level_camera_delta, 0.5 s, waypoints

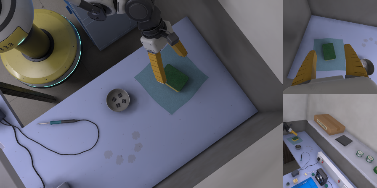R 94 819 170, 39 78 -48, -59 -19 -78, 95. Camera 946, -1 99 10, 100 1 0

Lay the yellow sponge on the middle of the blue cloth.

done
